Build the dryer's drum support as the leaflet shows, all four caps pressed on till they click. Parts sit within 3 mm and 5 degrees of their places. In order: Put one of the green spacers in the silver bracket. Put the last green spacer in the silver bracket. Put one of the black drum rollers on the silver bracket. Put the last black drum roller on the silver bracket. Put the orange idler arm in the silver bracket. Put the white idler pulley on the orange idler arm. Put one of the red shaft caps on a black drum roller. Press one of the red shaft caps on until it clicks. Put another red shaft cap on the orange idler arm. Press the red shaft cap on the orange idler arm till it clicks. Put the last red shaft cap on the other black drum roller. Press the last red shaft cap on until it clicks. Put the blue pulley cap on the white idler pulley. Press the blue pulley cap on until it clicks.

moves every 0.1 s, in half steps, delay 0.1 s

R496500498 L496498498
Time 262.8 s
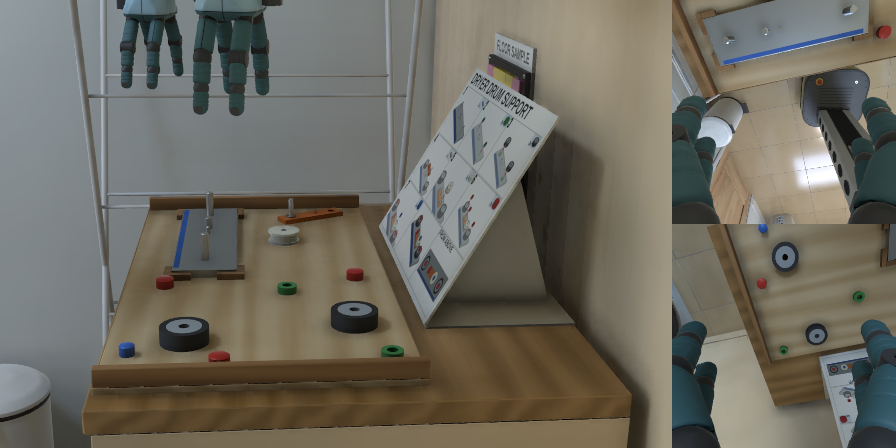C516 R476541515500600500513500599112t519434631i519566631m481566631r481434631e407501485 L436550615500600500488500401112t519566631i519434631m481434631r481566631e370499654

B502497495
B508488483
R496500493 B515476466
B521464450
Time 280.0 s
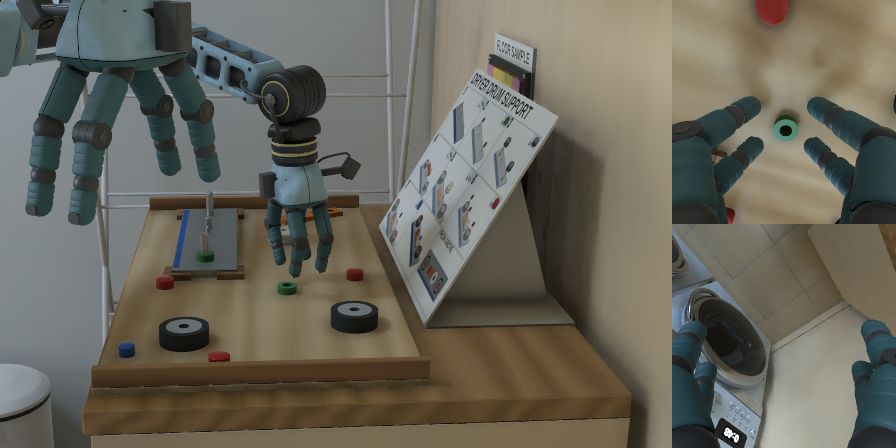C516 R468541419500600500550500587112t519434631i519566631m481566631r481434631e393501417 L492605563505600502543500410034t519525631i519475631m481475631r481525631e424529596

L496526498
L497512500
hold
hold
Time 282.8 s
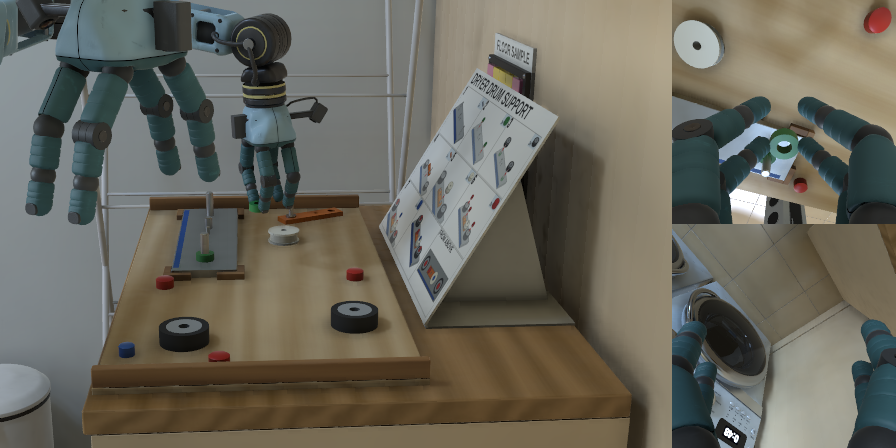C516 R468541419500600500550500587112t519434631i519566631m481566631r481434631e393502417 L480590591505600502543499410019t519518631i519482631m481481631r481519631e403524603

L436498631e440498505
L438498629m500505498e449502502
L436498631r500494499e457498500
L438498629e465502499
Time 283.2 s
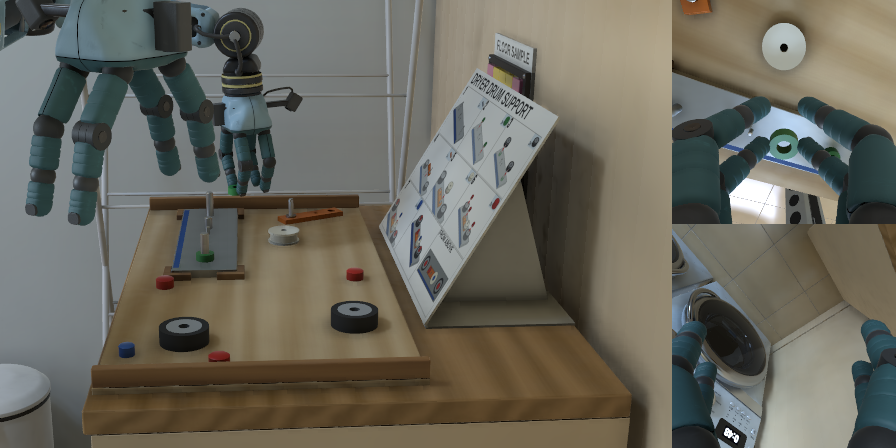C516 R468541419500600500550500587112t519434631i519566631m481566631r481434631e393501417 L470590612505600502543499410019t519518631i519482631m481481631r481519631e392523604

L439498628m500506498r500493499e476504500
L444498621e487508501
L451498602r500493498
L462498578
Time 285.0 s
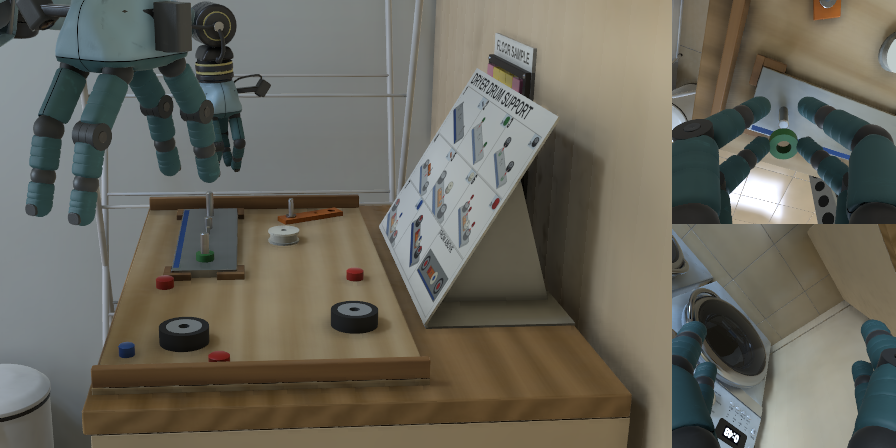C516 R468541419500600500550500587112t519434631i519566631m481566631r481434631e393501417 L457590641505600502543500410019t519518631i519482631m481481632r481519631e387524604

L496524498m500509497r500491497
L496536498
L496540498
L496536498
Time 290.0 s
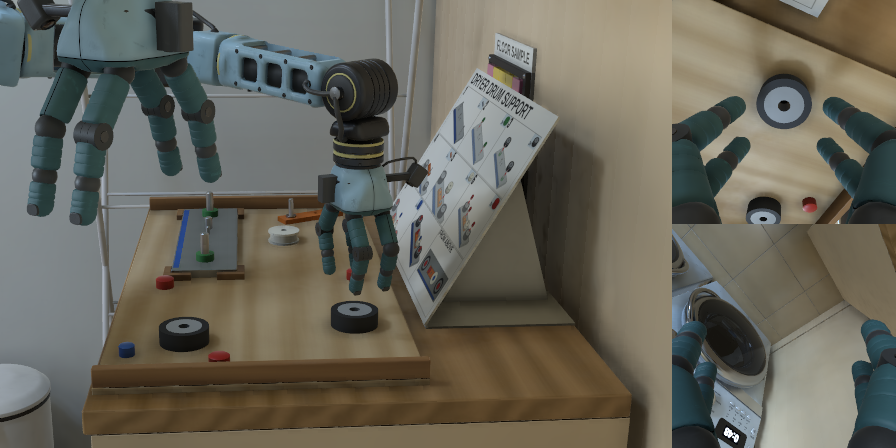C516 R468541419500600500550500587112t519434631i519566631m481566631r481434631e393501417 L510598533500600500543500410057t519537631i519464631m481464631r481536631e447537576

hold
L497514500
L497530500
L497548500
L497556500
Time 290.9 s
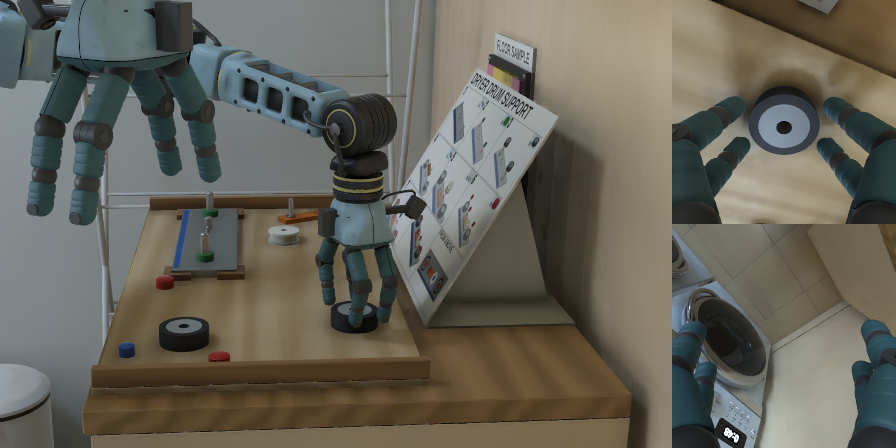C516 R468541419500600500550500587112t519434631i519566631m481566631r481434631e393501417 L510608533500600500543500410057t519537631i519464631m481464631r481536631e447539575

hold
hold
hold
L497498500t500489500i500511500m500511500r500490500
Lt500492499i500513499m500513499r500487499
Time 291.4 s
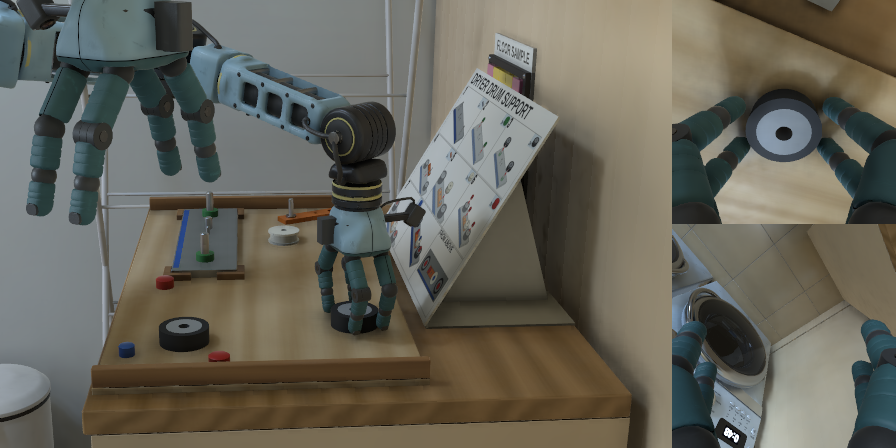C516 R468541419500600500550500587112t519434631i519566631m481566631r481434631e393501417 L510610533500600500543500410057t519536631i519464631m481464631r481536631e447539575

Lt500496500i500504500m500504500r500496500
Lt500499500i500501500
Lt500486497i500519495m500520495r500480495
Lt500474491i500537485m500538484r500462485
Lt500467485i500547473m500549473r500452473
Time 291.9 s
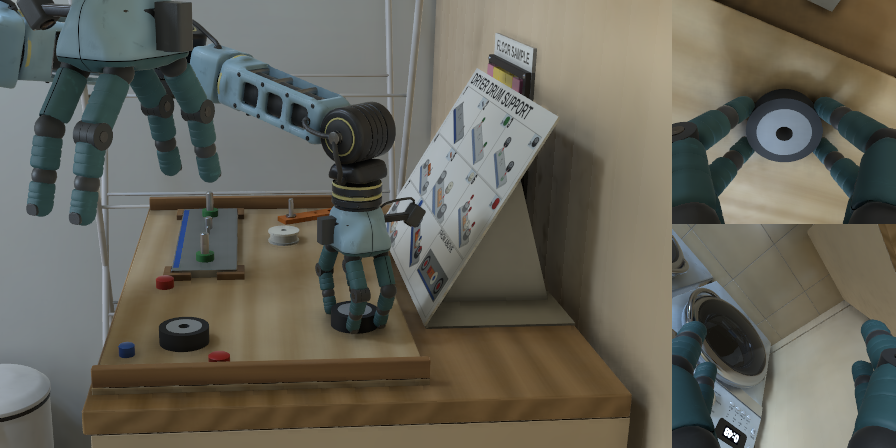C516 R468541419500600500550500587112t519434631i519566631m481566631r481434631e393501417 L510610533500600500543500410041t519529631i519471631m481470631r481530631e447539575

Lt500471488i500543478m500544477r500457478
Lt499476491i500539482m500540481r500461482
Lt499478493i500536484m500537484r500464485
L497496500t499480493i500534485m500535485r500466486
L497494500t499481494i500532487m500533487r500468487
L497482500i500531488m500532487r500469488
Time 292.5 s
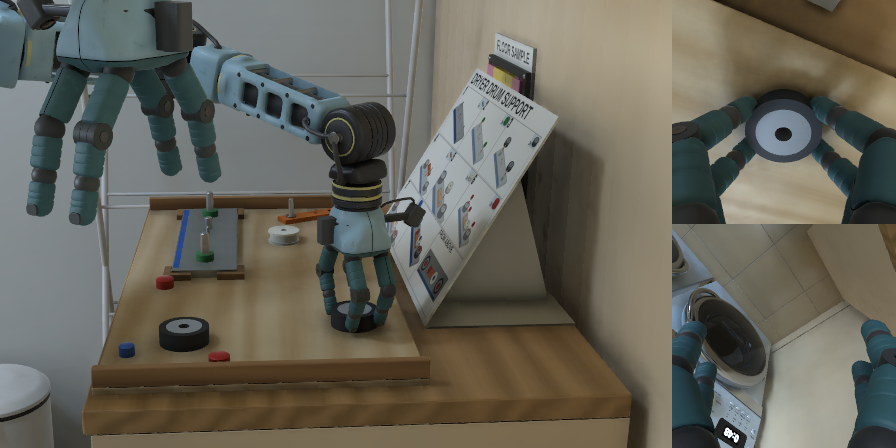C516 R468541419500600500550500587112t519434631i519566631m481566631r481434631e393501417 L510610533500600500543500410037t519526630i519473631m481472631r481528631e447539575

L497466500t499482495m500532488
L497438500i500530489m500531489r500470489
L494408500501500502500
L481388512
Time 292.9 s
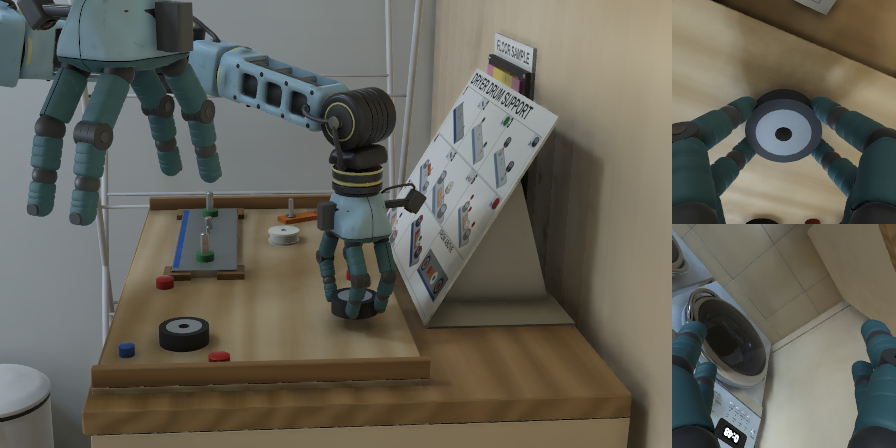C516 R468541419500600500550500587112t519434631i519566631m481566631r481434631e393501417 L510604533501600500543500410038t519526630i519473631m481472631r481528631e447538576

L457388533t499482495i500529489m500530489r500471489
L430410556
L406442578t499483495
L392470590
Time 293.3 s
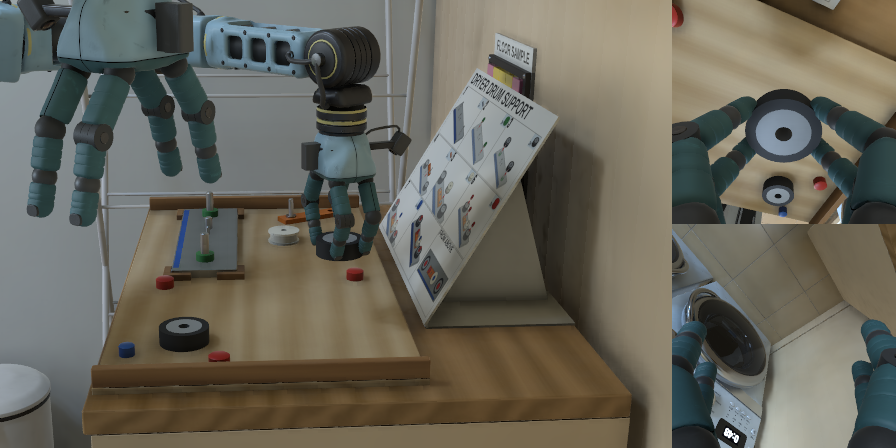C516 R468541418500600500550500587112t519434631i519566631m481566631r481434631e393501417 L504587539501600500543500410038t519527630i519473631m481471631r481528631e442533582

L385488596
L382496596e380480576
L382498596e370478564
L382500593e363484554
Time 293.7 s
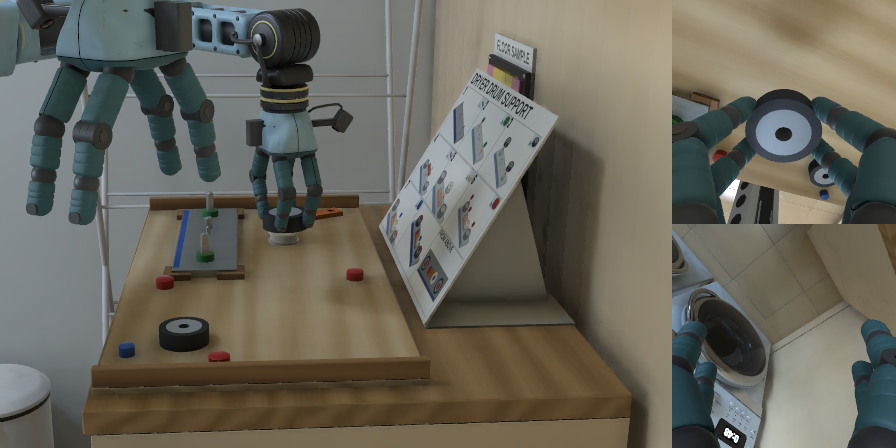C516 R468541419500600500550500587112t519434631i519566631m481566631r481434631e393501417 L486585554501600501543500410038t519527630i519473631m481471631r481528631e424529596

L382500596
L383500595
L385498593
L397498583
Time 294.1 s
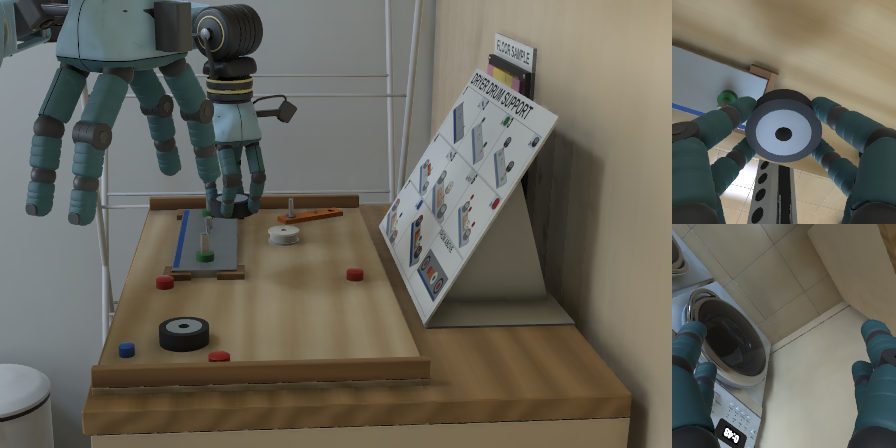C516 R468541419500600500550500587112t519434631i519566631m481566631r481434631e393502417 L467585570501600500543500410038t519527630i519473631m481471631r481528631e401526604

L413498568e397492495
L440498547
L464500526
hold
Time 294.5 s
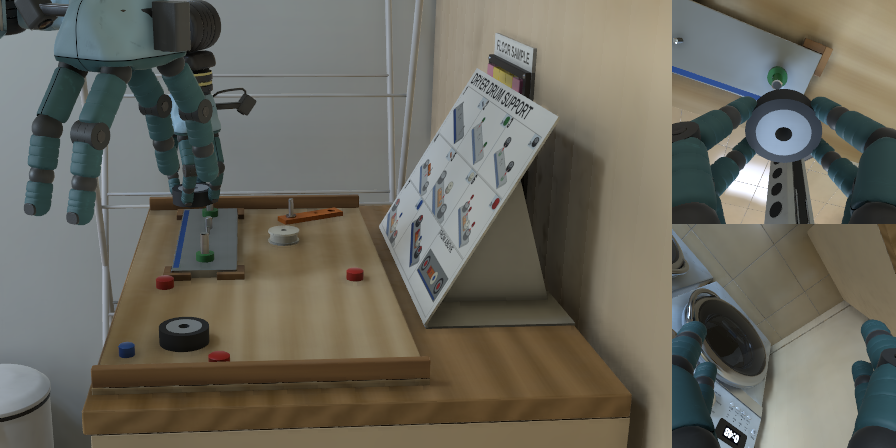C516 R468541419500600500550500587112t519434631i519566631m481566631r481434631e393502417 L454585581501600500543500410038t519527630i519473631m481471631r481528631e382524604

hold
hold
hold
L505504503
L512512508
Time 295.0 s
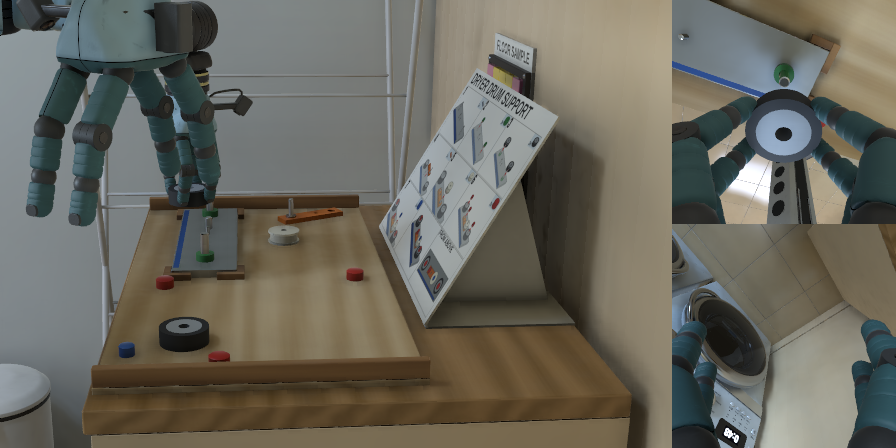C516 R468541419500600500550500587112t519434631i519566631m481566631r481434631e393501417 L453585581500600500543500410038t519527630i519473631m481471631r481528631e380524603

L519524510
L521534511
L517538507
L510538505
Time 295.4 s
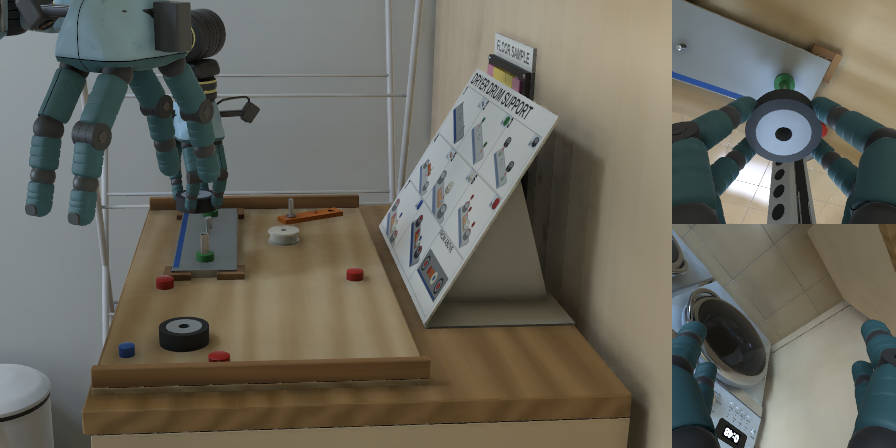C516 R468541419500600500550500587112t519434631i519566631m481566631r481434631e393501417 L456589583499600500543500410038t519527630i519473631m481471631r481528631e383524604

L504534502
L498530501
L497526500
L497524500e504508502
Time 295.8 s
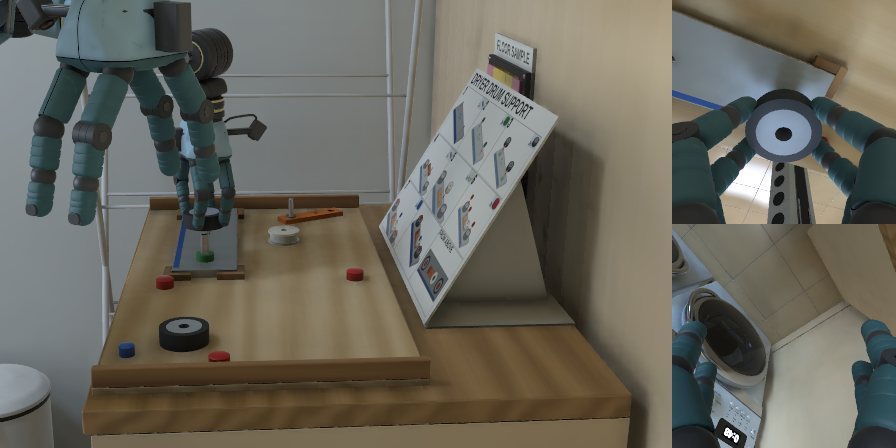C516 R468541419500600500550500587112t519434631i519566631m481566631r481434631e393501417 L458595584500600500543501410038t519527630i519473631m481471631r481528631e386524604

L497528500
L497534500
L497536500
L497532500
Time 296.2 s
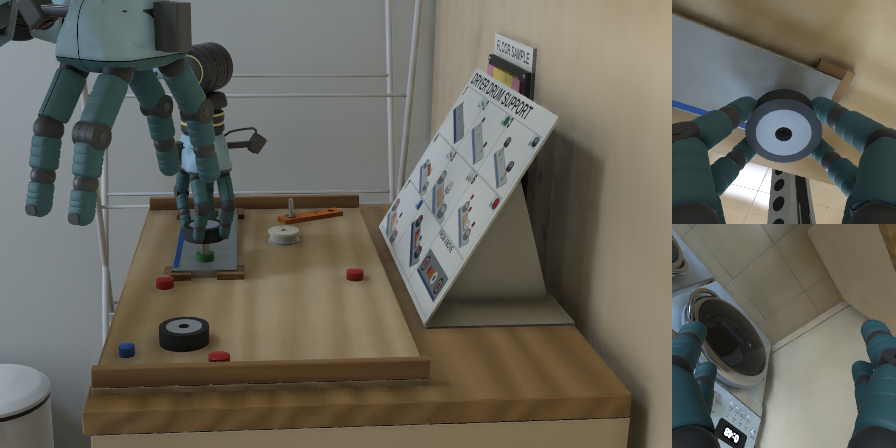C516 R468541419500600500550500587112t519434631i519566631m481566631r481434631e393501417 L458600584500600500543500410038t519527630i519473631m481471631r481528631e387525604

L497522500
hold
hold
hold
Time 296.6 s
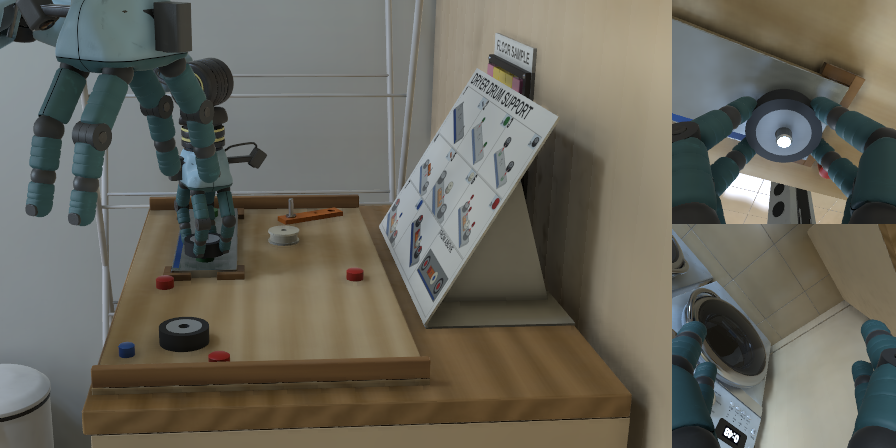C516 R468541419500600500550500587112t519434631i519566631m481566631r481434631e393501417 L458605584500600500543500410038t519527630i519473631m481472631r481528631e388525604

hold
L497496500t500491498i501515496m501516496r501485496
Lt500499500i500501500m500499500r500501500
Lt500502500i500498500m500498500r500502500
L497492500t500504500i500496500m500496500r500504500
L497470500t500508500i500492500m500493500r500507500
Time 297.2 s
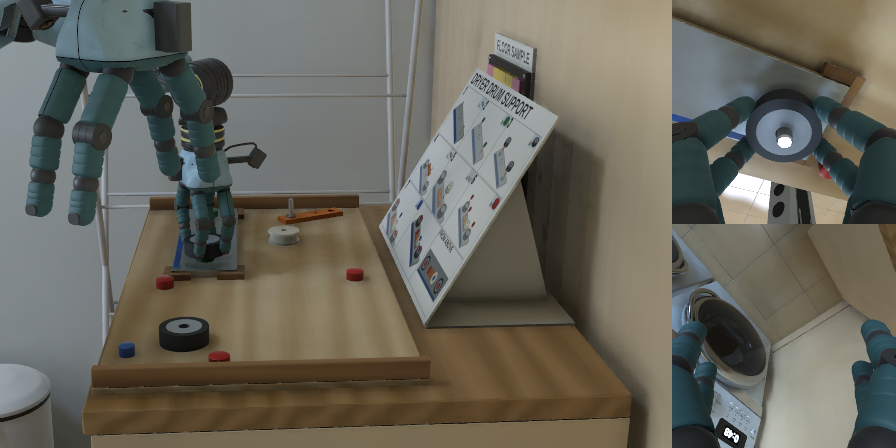C516 R468541419500600500550500587112t519434631i519566631m481566631r481434631e393501417 L458605584500600500543500410041t519528631i519471631m481470631r481530631e388525604

L499448493t499508500i500492500m500492500r500507500e492500499
L501434462i500495500m500495500r500505500e500502500
L506436425t499502500m500499500r500502500e523506501
L510454390
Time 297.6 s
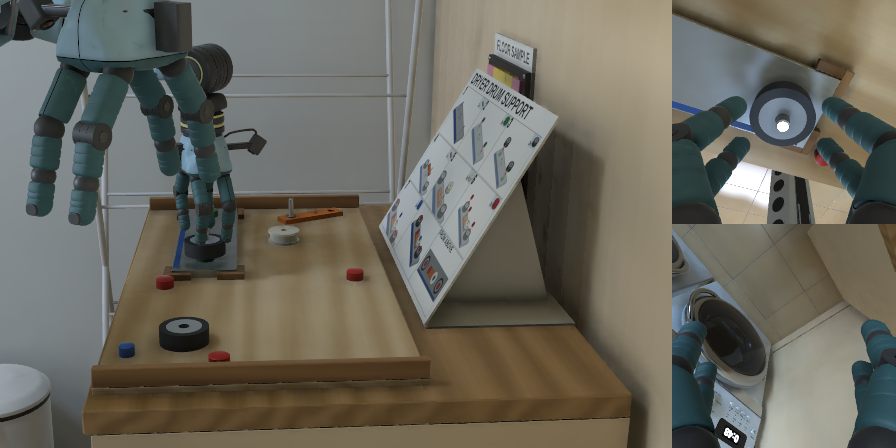C516 R468541419500600500550500587112t519434631i519566631m481566631r481434631e393501417 L458598582500600500543500410056t519536631i519464631m481463631r481537631e387525604

L513474369
L515490359
L513498358
L512500356
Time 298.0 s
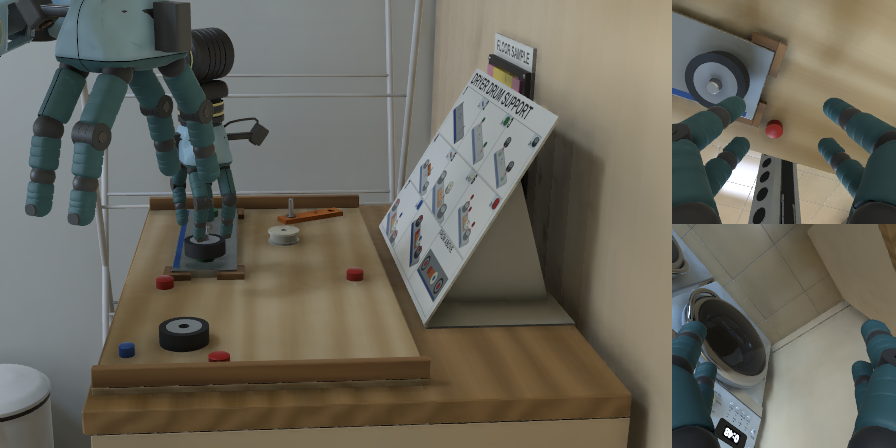C516 R468541419500600500550500587112t519434631i519566631m481566631r481434631e393502417 L460592563500600501543501410057t518537630i519464631m481463631r481537631e397525604

L512498356
L511498355
L513498355
L513500355
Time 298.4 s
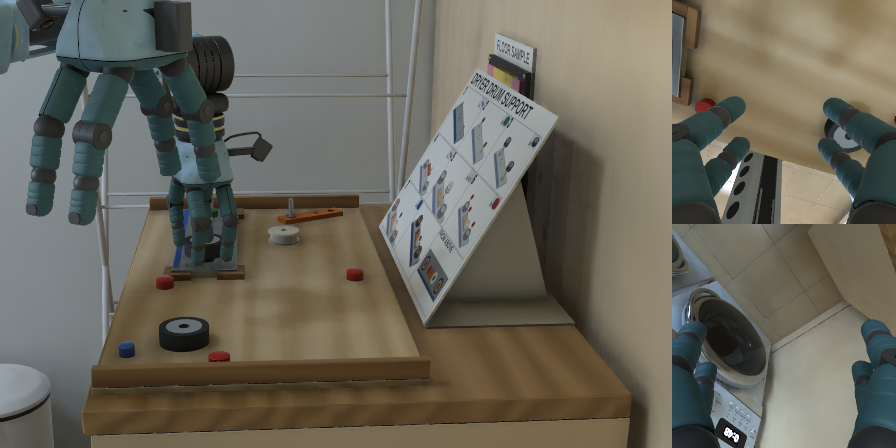C516 R468541419500600500550500587112t519434631i519566631m481566631r481434631e393502417 L463592540500600501543501410057t518537631i519464631m481463631r481537631e417528600

L513498355
L512498356e615520407
L512498356
L513498358
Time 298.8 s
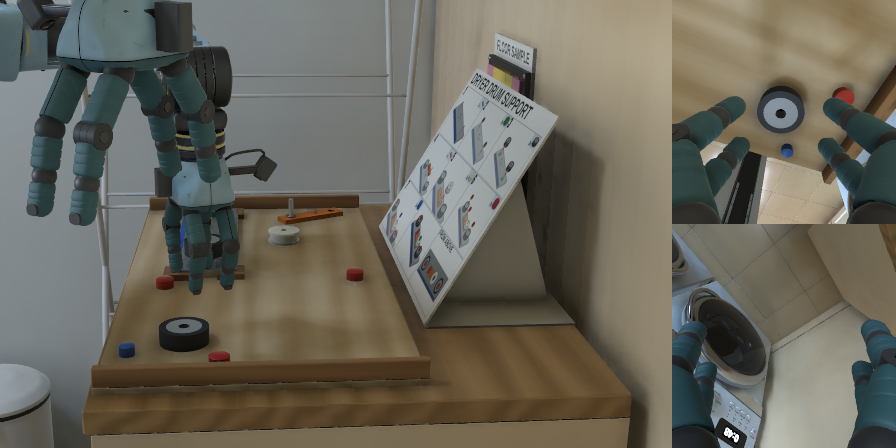C516 R468541419500600500550500587112t519434631i519566631m481566631r481434631e393502417 L466593516499600501543501410057t518537631i519464631m481463631r481537631e438533587

L513498358
L515498356
L513498361
L512498377
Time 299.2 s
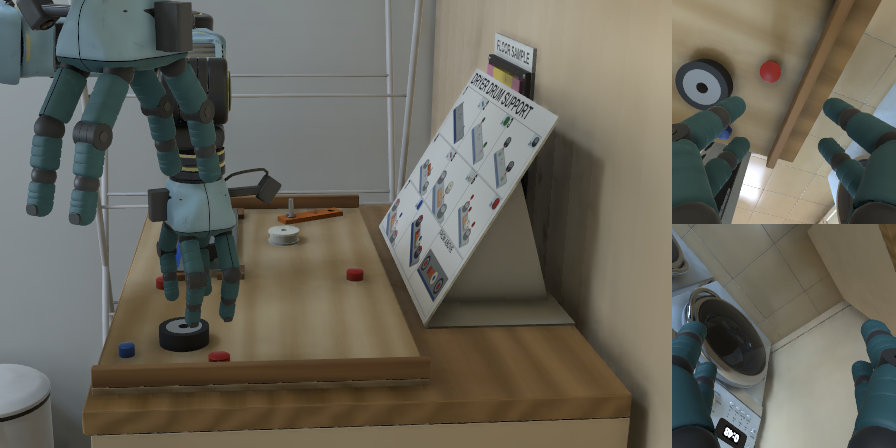C516 R468541419500600500550500587112t519434631i519566631m481566631r481434631e393501417 L468592493499600501543501410057t518537631i519464631m481463631r481537631e453535567

L508498403
L504498438
hold
hold
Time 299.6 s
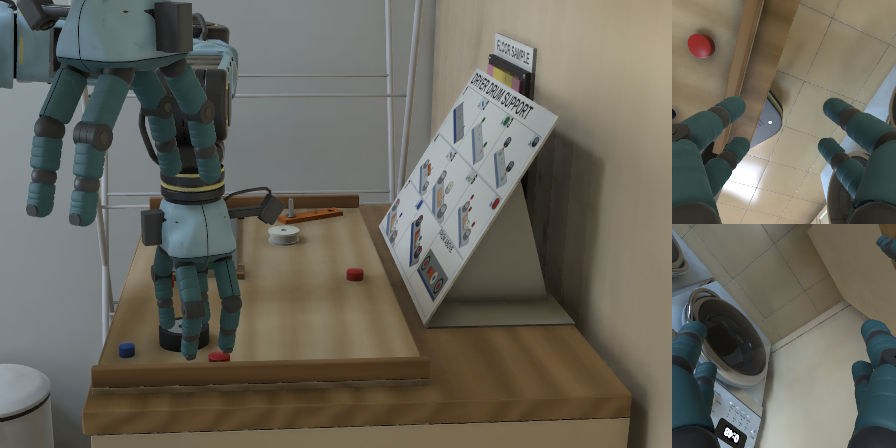C516 R468541418500600500550500587112t519434631i519566631m481566631r481434631e393501417 L470592475499600501543501410057t518537631i519464631m481463631r481537631e458537550

hold
hold
hold
B498503500
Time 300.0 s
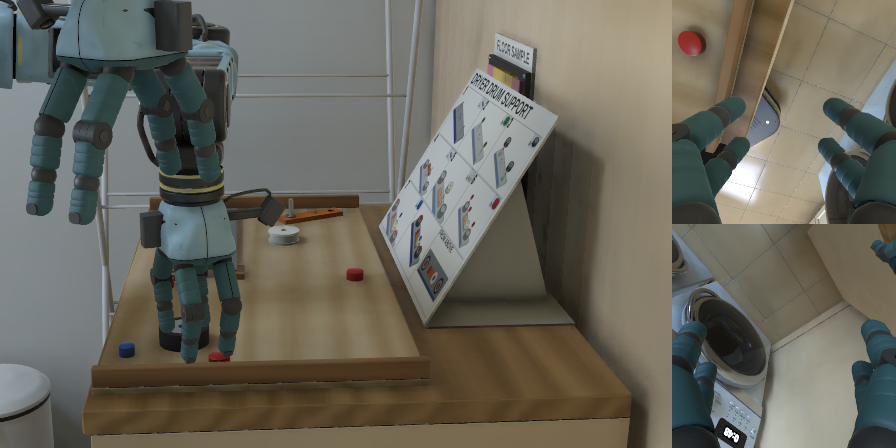C516 R468541419500600500550500587112t519434631i519566631m481566631r481434631e393501417 L470592474500600500543500410057t518537631i519464631m481463631r481537631e458537549

B490510500
B480521500
B470532500
B463540500
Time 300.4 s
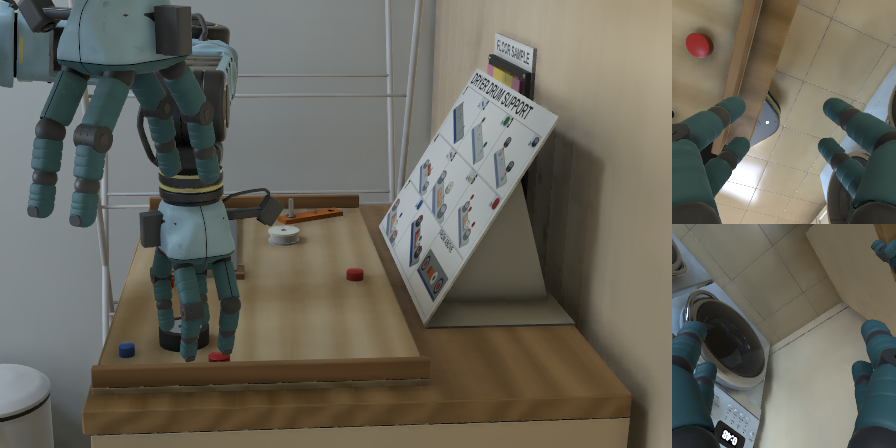C516 R468541422499600501550500587112t519434631i519566631m481566631r481434631e391501422 L470593477500600501543501410057t518537631i519464631m481463631r481537631e457537555

B459545500
B458545500
B461542500
B466536500
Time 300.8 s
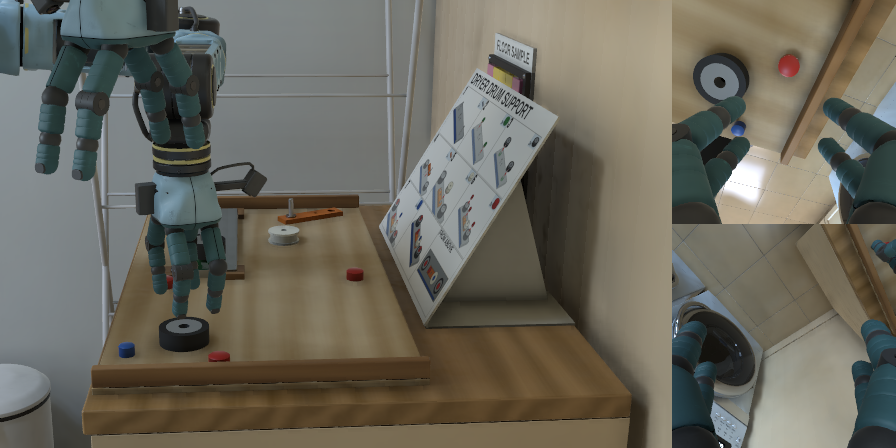C516 R461540448500600500550500587112t519434631i519566631m481566631r481434631e386501445 L464592503500600500543500410057t518537631i519464631m481463631r481537631e452537578

B475528500
B485517500
hold
hold
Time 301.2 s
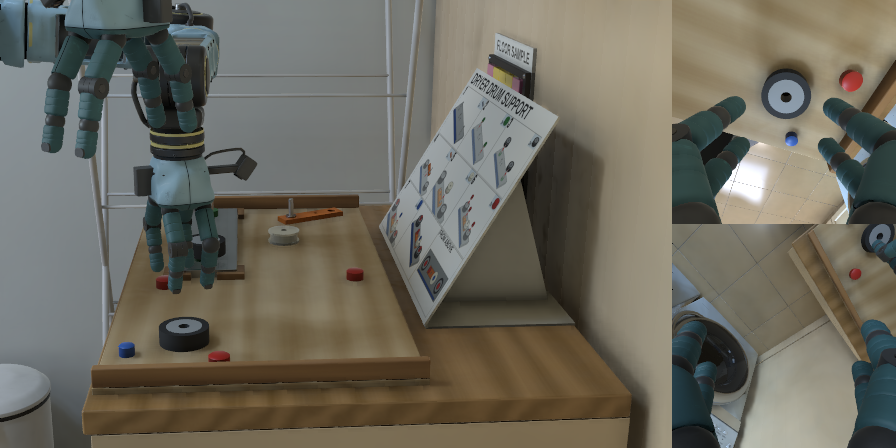C516 R458540464500600500550500587112t519434631i519566631m481566631r481434631e383502461 L460592519500600500543500410057t518537631i519464631m481463631r481537631e448537593

hold
hold
hold
hold
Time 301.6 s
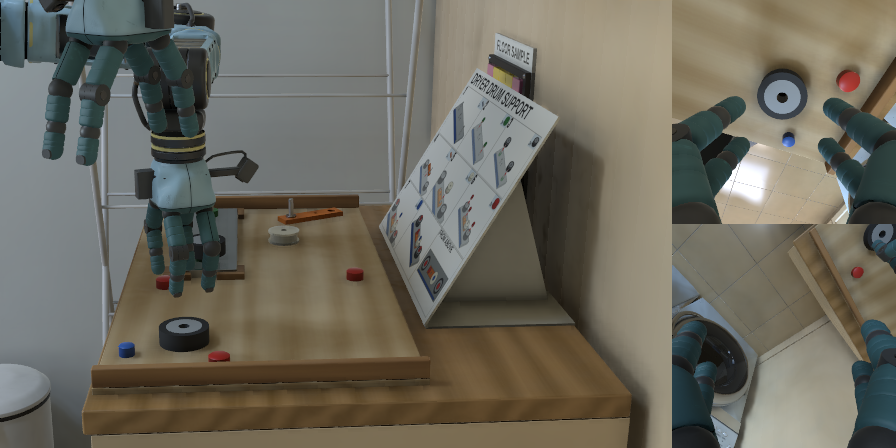C516 R458541462500600500550500587112t519434631i519566631m481566631r481434631e383501461 L460593517500600501543501410057t518537631i519464631m481463631r481537631e448537594

hold
hold
hold
hold
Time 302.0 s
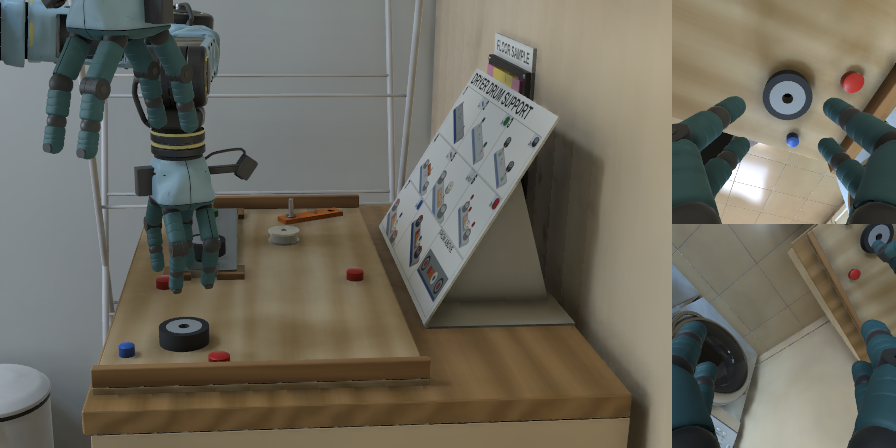C516 R458541463500600500550500587112t519434631i519566631m481566631r481434631e383501462 L460592519500600500543500410057t518537631i519464631m481463631r481537631e448537594

hold
hold
L497512500
L499528498
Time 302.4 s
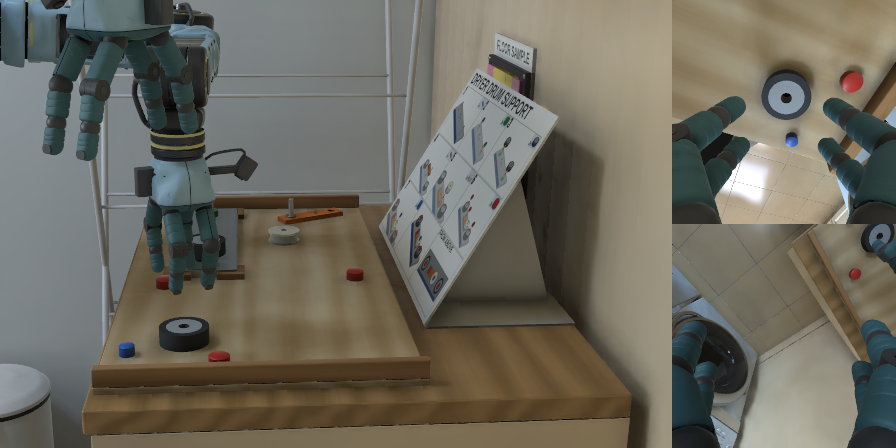C516 R458541463500600500550500587112t519434631i519566631m481566631r481434631e382501462 L460592518500600500543500410057t518537631i519464631m481463631r481537631e448537594

L497548497
L497558500
L497564500
L497564500
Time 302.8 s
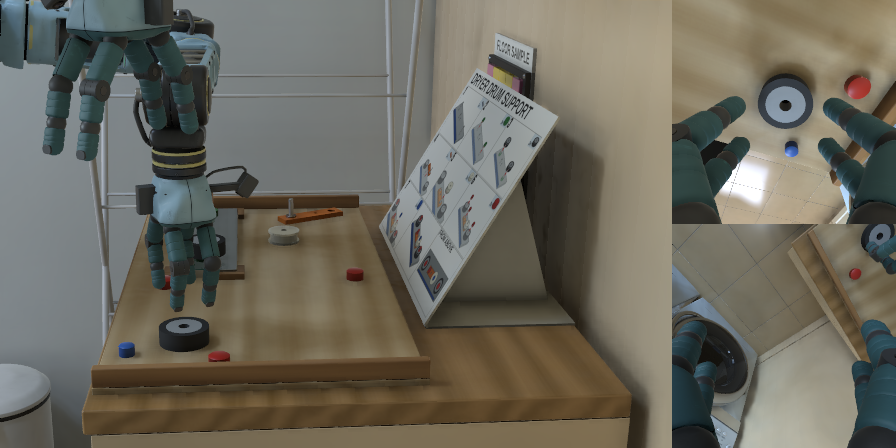C516 R458541463500600500550500587112t519434631i519566631m481566631r481434631e382501462 L460599518500600501543501410057t518537631i519464631m481463631r481537631e448539593

L497554500
L497542500499500498500
L497524500
hold
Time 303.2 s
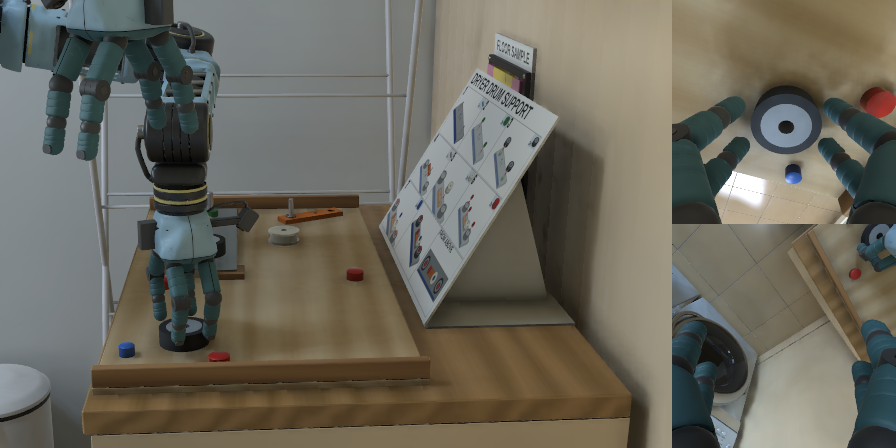C516 R458541463500600500550500587112t519434631i519566631m481566631r481434631e382501462 L460608518500600501543501410057t518537631i519464631m481463631r481537631e447543593

hold
L497500500
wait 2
Lt500489500i500511500m500511500r500489500
Lt500491500i500513499m500513499r500487499
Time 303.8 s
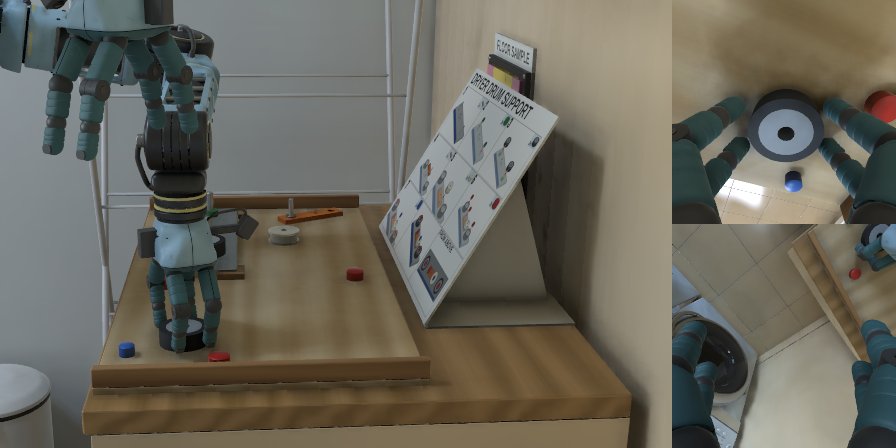C516 R458541463500600500550500587112t519434631i519566631m481566631r481434631e382501462 L460610518500600500543500410057t518537631i519464631m481463631r481537631e447543593

Lt500496500i500504500m500504500r500496500
Lt500502500i500501500
Lt500487497i500519495m500521494r500480495
Lt500473491i500538484m500539483r500461484
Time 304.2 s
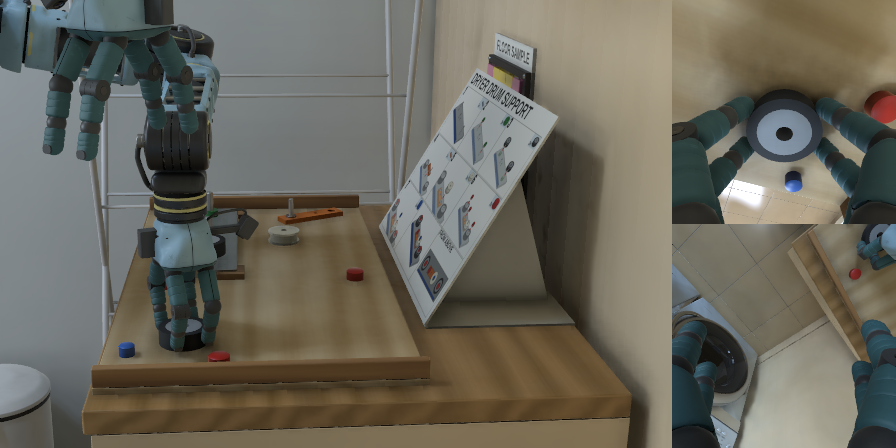C516 R458541463500600500550500587112t519434631i519566631m481566631r481434631e382501462 L460610518500600500543500410045t518531631i519470631m481469631r481532631e447543593

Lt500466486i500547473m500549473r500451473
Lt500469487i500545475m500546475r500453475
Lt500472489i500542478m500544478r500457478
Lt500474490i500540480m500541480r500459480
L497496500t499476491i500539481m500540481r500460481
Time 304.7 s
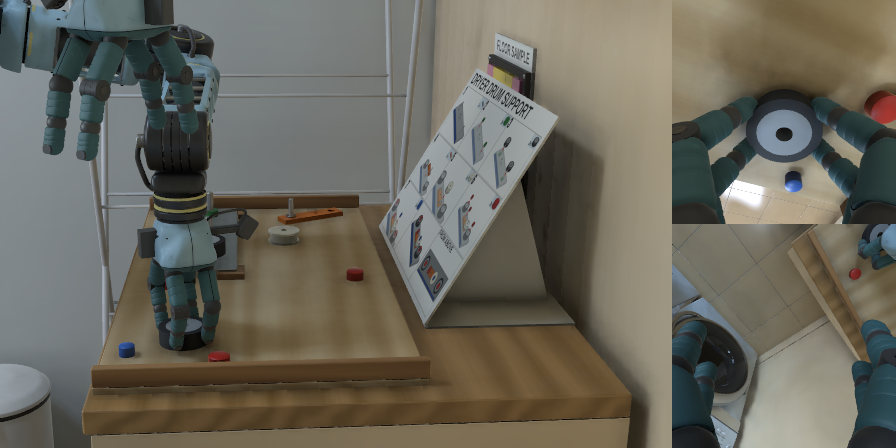C516 R458541463500600500550500587112t519434631i519566631m481566631r481434631e382501462 L460610518500600500543500410037t519527630i519473630m481472631r481528630e447543593

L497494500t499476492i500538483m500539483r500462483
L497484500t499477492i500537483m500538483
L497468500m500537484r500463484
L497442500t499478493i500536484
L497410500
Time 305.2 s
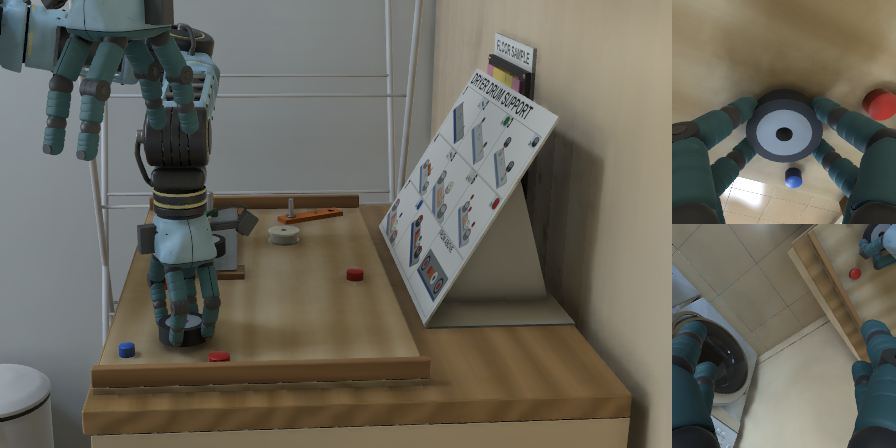C516 R458541463500600500550500587112t519434631i519566631m481566631r481434631e382501462 L460608518500600500543500410038t519527630i519473630m481472631r481528630e447543593

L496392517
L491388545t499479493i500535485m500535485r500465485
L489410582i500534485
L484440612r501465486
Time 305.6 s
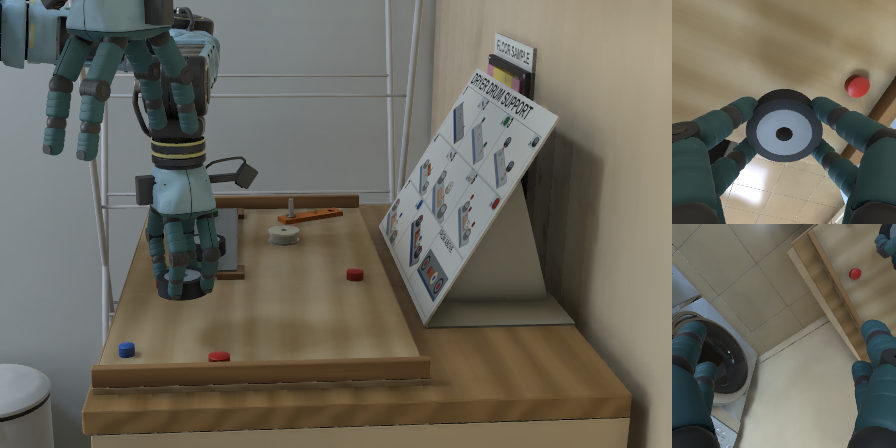C516 R458541463500600500550500587112t519434631i519566631m481566631r481434631e382501462 L460593521500600500543499410037t519527630i519473630m481472631r481528630e447537597

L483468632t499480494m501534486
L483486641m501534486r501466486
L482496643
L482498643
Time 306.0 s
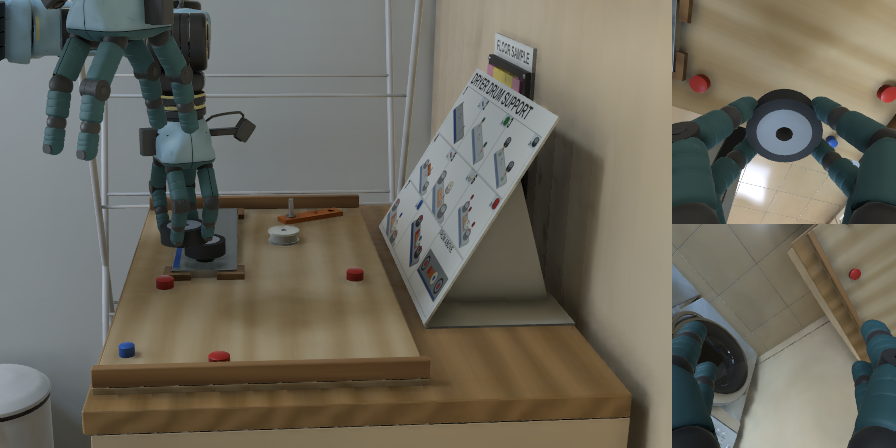C516 R458541463500600500550500587112t519434631i519566631m481566631r481434631e382501462 L458585540501600499543499410037t519527630i519473630m481472631r481528630e440534615

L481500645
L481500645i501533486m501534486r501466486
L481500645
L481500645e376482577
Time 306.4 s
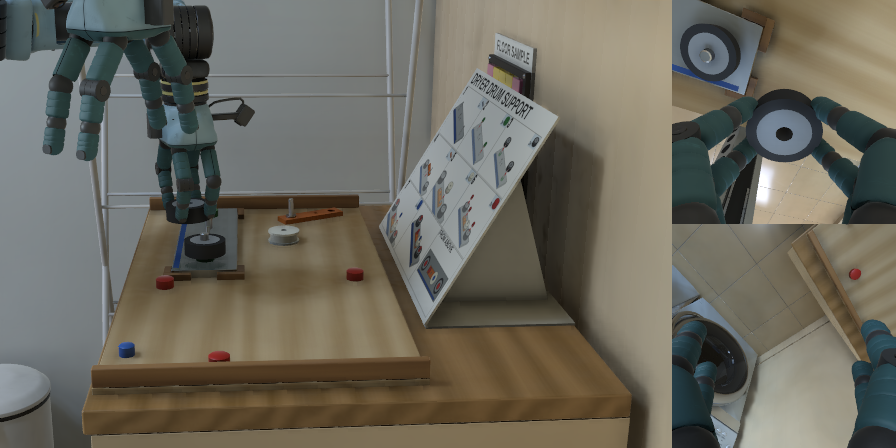C516 R458541463500600500550500587112t519434631i519566631m481566631r481434631e383501462 L456585564501600499543499410037t519527630i519473630m481472631r481528630e424531634

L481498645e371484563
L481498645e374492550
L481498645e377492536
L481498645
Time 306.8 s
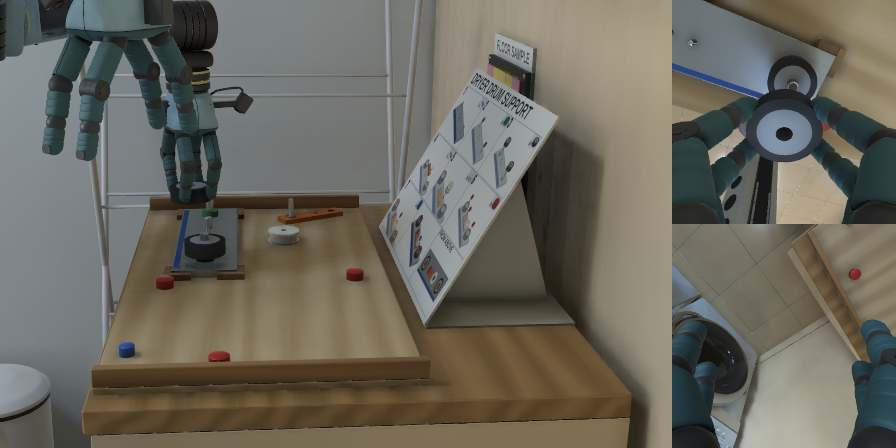C516 R458541463500600500550500587112t519434631i519566631m481566631r481434631e383502462 L453585587500600499543499410037t519527630i519473630m481472631r481528630e403528646

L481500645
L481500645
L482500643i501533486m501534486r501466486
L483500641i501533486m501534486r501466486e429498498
